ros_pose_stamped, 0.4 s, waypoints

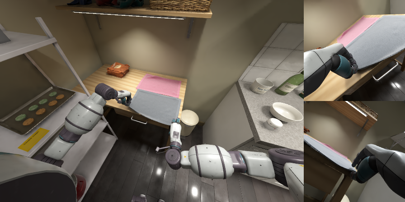R 550 -68 833, 75 -5 -65, 65 -5 76, 20, tips 21 39 152, 30 79 154, 6 80 154. L 628 320 882, 1 0 -100, -96 29 0, 0, tips 21 -55 150, 29 -67 153, 5 -69 154. Base. Head 12 48. Camera 152 16 1506, 66 14 -74, 21 -98 0
right_pose: {position: {x: 0.5503, y: -0.0683, z: 0.8332}, orientation: {x: 0.666, y: 0.619, z: 0.284, w: 0.304}}
right_gripper: {position: 0.0204}
right_thumb: {thumb_x: 0.0215, thumb_y: 0.0388, thumb_z: 0.1524}
right_index: {index_x: 0.0296, index_y: 0.0795, index_z: 0.1541}
right_middle: {middle_x: 0.0058, middle_y: 0.0797, middle_z: 0.1543}
left_pose: {position: {x: 0.6281, y: 0.3200, z: 0.8821}, orientation: {x: -0.595, y: 0.804, z: 0.000, w: 0.003}}
left_gripper: {position: 0.0000}
left_thumb: {thumb_x: 0.0214, thumb_y: -0.0545, thumb_z: 0.1505}
left_index: {index_x: 0.0292, index_y: -0.0667, index_z: 0.1531}
left_middle: {middle_x: 0.0054, middle_y: -0.0688, middle_z: 0.1537}
base: {forward: 0.0000, left: 0.0000, turn_left: 0.000}
head: {pan: 0.209, tilt: 0.837}

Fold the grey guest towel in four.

right_pose: {position: {x: 0.5485, y: -0.0682, z: 0.8369}, orientation: {x: 0.666, y: 0.619, z: 0.284, w: 0.304}}
right_gripper: {position: 0.0143}
right_thumb: {thumb_x: 0.0217, thumb_y: 0.0416, thumb_z: 0.1532}
right_index: {index_x: 0.0296, index_y: 0.0749, index_z: 0.1548}
right_middle: {middle_x: 0.0058, middle_y: 0.0744, middle_z: 0.1549}
left_pose: {position: {x: 0.6282, y: 0.3200, z: 0.8820}, orientation: {x: -0.595, y: 0.804, z: 0.000, w: 0.003}}
left_thumb: {thumb_x: 0.0245, thumb_y: -0.0735, thumb_z: 0.1424}
left_index: {index_x: 0.0289, index_y: -0.0527, index_z: 0.1471}
left_middle: {middle_x: 0.0062, middle_y: -0.0607, middle_z: 0.1497}
base: {forward: -0.0002, left: 0.0000, turn_left: 0.000}
